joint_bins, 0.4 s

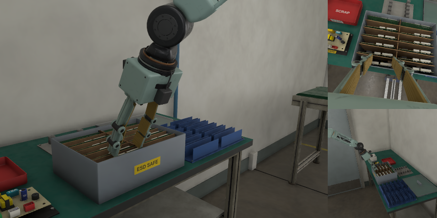R joints -19 49 78 -14 29 27, 1047 300 881, 42 2 -91, 5 -100 0, 74. Torso joints 24. Base. Camera 464 761 1160, 68 -70 -24, -71 -70 2

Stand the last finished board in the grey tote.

128 129 129 127 126 129 96 128 128 128 128
